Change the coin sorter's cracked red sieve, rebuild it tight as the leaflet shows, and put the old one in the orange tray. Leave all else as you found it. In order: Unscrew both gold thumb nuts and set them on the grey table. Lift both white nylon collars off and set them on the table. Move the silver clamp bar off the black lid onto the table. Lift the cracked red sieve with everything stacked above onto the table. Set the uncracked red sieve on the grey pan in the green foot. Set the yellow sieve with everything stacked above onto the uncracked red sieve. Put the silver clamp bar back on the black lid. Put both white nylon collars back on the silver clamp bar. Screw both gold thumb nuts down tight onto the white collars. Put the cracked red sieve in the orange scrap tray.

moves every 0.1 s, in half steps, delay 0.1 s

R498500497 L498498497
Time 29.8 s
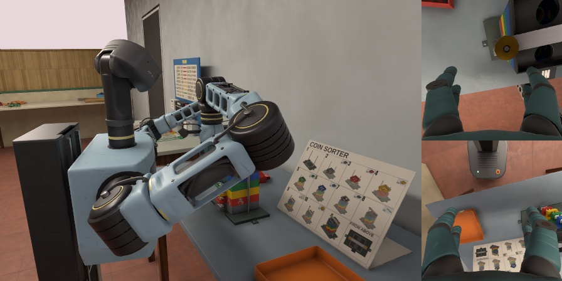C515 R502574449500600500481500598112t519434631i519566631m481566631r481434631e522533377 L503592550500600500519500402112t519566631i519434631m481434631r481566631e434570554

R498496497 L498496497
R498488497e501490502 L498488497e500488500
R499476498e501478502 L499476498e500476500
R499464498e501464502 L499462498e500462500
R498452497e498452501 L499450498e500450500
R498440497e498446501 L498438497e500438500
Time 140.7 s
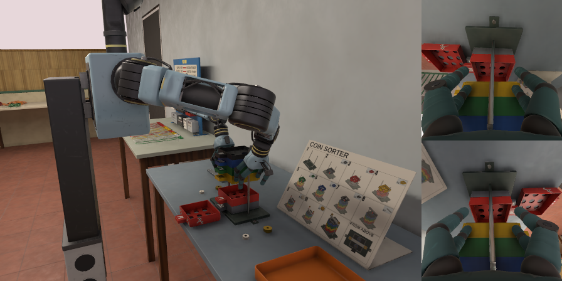C515 R535609510481591538409497460075t519454631i519545631m481545631r481454632e524528421 L517610549517588456591503541075t519546631i519454631m481455630r481545631e440536602

R491544511 L502544486
Lm500498501
R489508510m500501500
L503498484
R491498511
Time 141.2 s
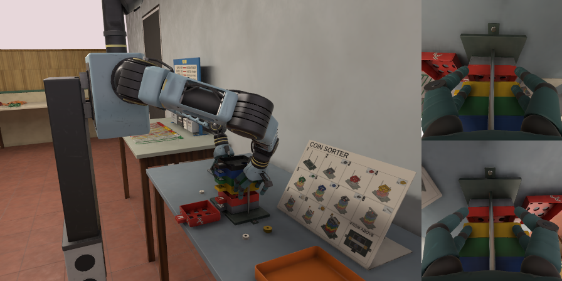C515 R535617510481591538409498460075t519454631i519545631m481546632r481455631e523533424 L517618550517588456591502540075t519546631i519454631m481454631r481545631e441540599

Rr500500499
Rr500500499 Lr500503499
R491500511r500499500 L503502484
R491506511m500500499 L503506484m500499500
R491510511502500501500m500499500 L503510484
R491512511501500503500 L503512484m500499500r500504500
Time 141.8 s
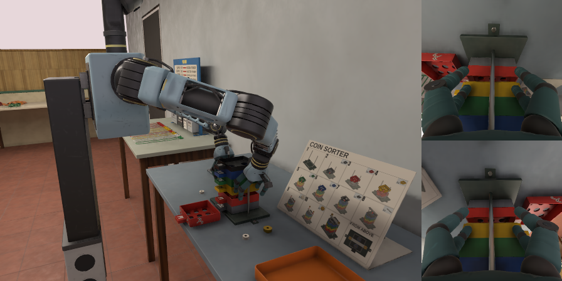C515 R535618510481591538409498459075t519454631i519545631m481546631r481455631e523533424 L517619549517588456591503540075t519546631i519454631m481454631r481545630e441540599

R491512511r500500501 L500512485496500498500m500499500
R488512512 L500512485r500503501
R490508513 L503506488
R493504516 L505502489498500499500
R494500519 L506498492
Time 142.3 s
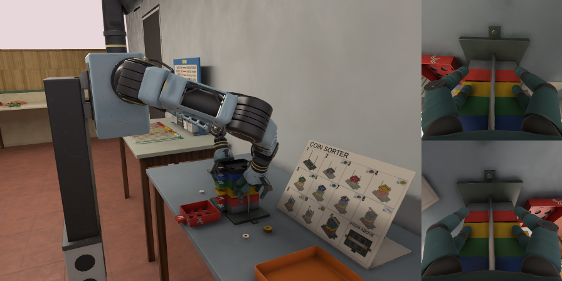C515 R535621510481591538409497459075t519454631i519545631m481545631r481454631e522535425 L517621549517588456591503540075t519546631i519454631m481455631r481546631e442542598

R495500522 L507498494m500498500
R494500524 L509498495
R494500524 L509498495
R492500518504498500500 L504500491501500498500
R491502516 Lm500498500
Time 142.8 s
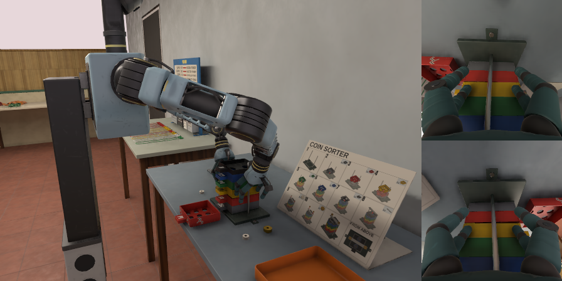C515 R535621511481591537408497460075t519454631i519545631m481546631r481455631e522535427 L518622551517588456591503540075t519546631i519454631m481454631r481545631e442542598

R490504513507498499500 L502502486503500497500
R490506513507498499500 L502502486503500497500
R490504509 L502502481
R489502506 L501500478
R489500506r500499501 L501500478
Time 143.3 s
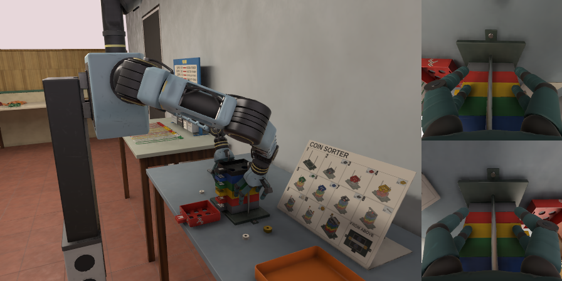C515 R535622511482590540409500459075t519454631i519545631m481546631r481455631e522536426 L518622551518589459591501541075t519546631i519454631m481454631r481546631e442542598

Lr500503500
hold
hold
Lm500498501
Rr500501500 Lr500502500
hold
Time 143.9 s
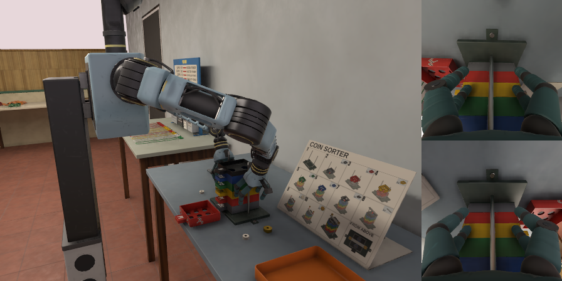C515 R535622511482590540409500459075t519454631i519545631m481545631r481453631e522536425 L517622550518589458591501541075t519546631i519454631m481455631r481546631e442542598

R492500509m500501500 L502498486
R495498502 L500498491
R499498493 L496498500r500501500
R502496486r500502500 L492496508
R506492476m500502500 L487494520
R513480466m500501500r500501500 L477490542m500500499r500499500
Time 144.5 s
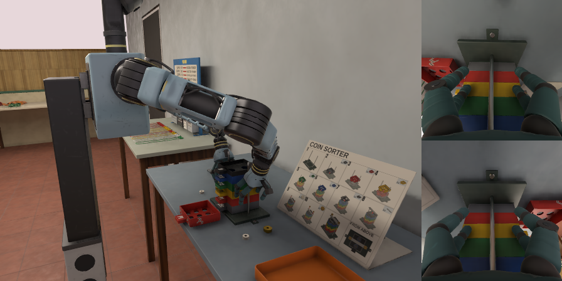C515 R535622510481589541409500459075t519454631i519545631m481545631r481454631e522536424 L517622551518589458591501541075t519546631i519454631m481453632r481547631e441542598

R517468457 L471488566t500493500i500508500m500505499r500493500
R522452446 L466490592t500488500i500512500m500510499r500488500
R526442437 L466498612502500501500t500488500i500512500m500512500r500488500e460480526
R526442437 L469508624509500504500t500493500i500510500m500512500r500488500
R522450446 L476516629518500508500t500495500i500505500m500505500r500495500
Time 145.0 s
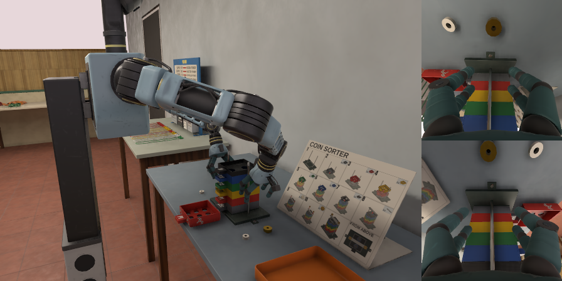C515 R540614500482589541409500459075t519454631i519545631m481546631r481455631e521532416 L511621567518589458591501541054t519534631i519465631m481463631r481536631e434539603

R513470464 L482522630526500511500t500496500i500504500m500505500r500495500
L485524629531500514500t500495499i500507499m500507499r500493499
R501494494 L485524629533500515500t500485496i500523494m500523494r500477494
L485524629534500513500t500494499i500509499m500508499r500491499
L484524631534500513500t500503501i500495501m500496501r500505501
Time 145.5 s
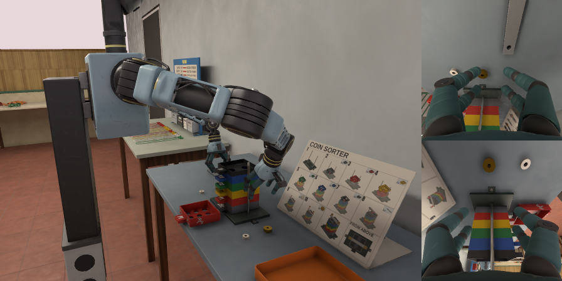C515 R542609494481589541409500459075t519454631i519545631m481546631r481455631e520529410 L508625593511596474591501541028t519523629i519479629m481478629r481521629e433537604

L485524624534500513500
L487522610534500513500m500492502
L489518589530500511500
L494510559523500508500t500501500
L496506533515500505500
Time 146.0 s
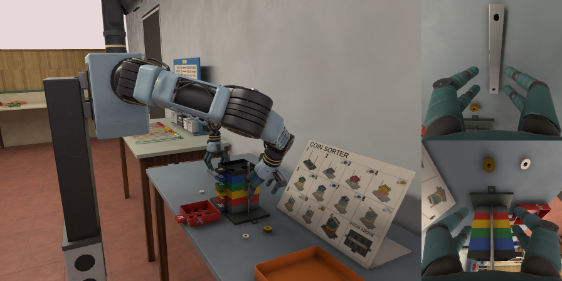C515 R542609494481589541409500459075t519454631i519545631m481546631r481455631e520529410 L505630617502600495591500541043t519529631i519470631m481471631r481530631e439537602

hold
hold
hold
hold
R498500499 L499516497502502501500
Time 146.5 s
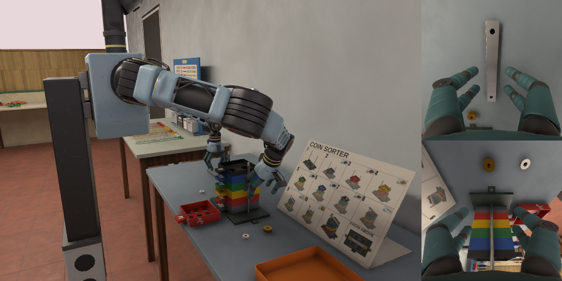C515 R542609494481589541409499459075t519454631i519545631m481546631r481455631e520529410 L505631620501600500591500541044t519530631i519470631m481470631r481530631e440538601

L501534498
L499546497
L498546499502500501500
L498538499502500501500
L496530498
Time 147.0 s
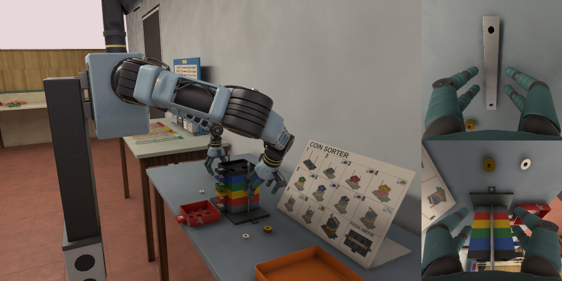C515 R542609494481589541409499459075t519454631i519545631m481546631r481455631e520529410 L505638620500600500592500540044t519530631i519470631m481470631r481530631e444541597

L497518497
hold
hold
hold
L498500499t500494500i500506500m500506500r500494500
Lt500488500i500512500m500512500r500488500
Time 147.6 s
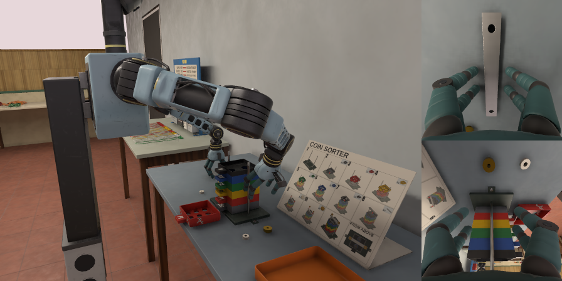C515 R542609494481589541409500459075t519454631i519545631m481546631r481455631e520529410 L505641620500600500592500540044t519530631i519470631m481470631r481530631e446544594

Lt500488500i500512500r500488500
Lt500498500i500502500m500503500r500497500
Lt500495499i500508498m500509498r500491498
Lt500490496i500516494m500516494r500484494
Lt500483493i500525489m500525489r500475489
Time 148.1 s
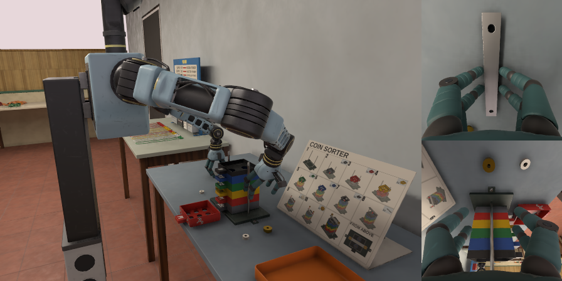C515 R542609494481589541409499459075t519454631i519545631m481546631r481455631e520529410 L505641620500600500592500540024t519520631i519479631m481479631r481521631e446544594

L498498499t500485494i500523490m500523490r500478490
L496486498r500479491
L498470499
L496438498
L496410498
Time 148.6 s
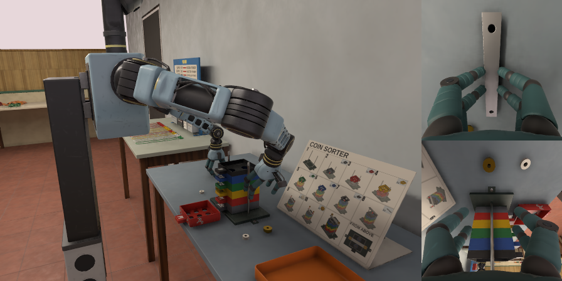C515 R542609494481589541409499459075t519454631i519545631m481546631r481455631e520529410 L505640620500600501592500540018t519517630i519482630m481483630r481517630e445543595

L496382498
L496368498
L497358497
L497356497
L497356497
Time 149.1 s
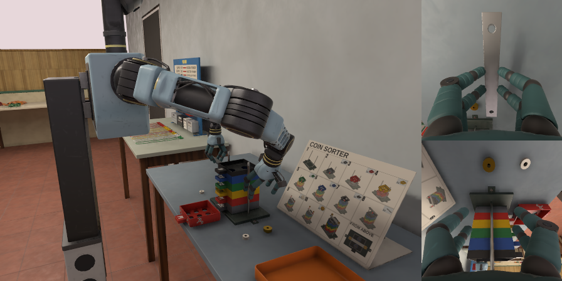C515 R542609494481589541409499459075t519454631i519545631m481546631r481455631e520529410 L505618620500600501592499540018t519517630i519483630m481483630r481517630e436531605

L498358495e480438520
L502362481e485446513
L506370461e494450508
L514396428
L520426400
